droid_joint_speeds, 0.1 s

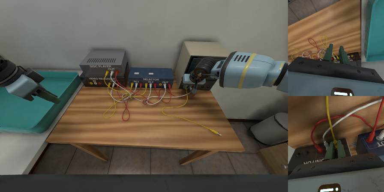R joints 127 39 -117 83 -100 54 -125, 660 -278 47, 39 -2 -92, 8 100 1, 10. L joints 127 77 -81 124 98 -89 13, 430 336 205, 21 -15 -97, 57 82 0, 21. Torso joints 381. Base. Head 0 49. Camera 200 0 481, 66 0 -75, 0 -100 0

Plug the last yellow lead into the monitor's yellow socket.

[0.04, 0.07, -0.02, 0.17, -0.08, 0.02, 0.12, 1.00, 0.00, 0.02, 0.01, 0.02, 0.00, 0.00, 0.00, 0.81, 0.000, 0.004, 0.000, 0.00, 0.00, 0.00]
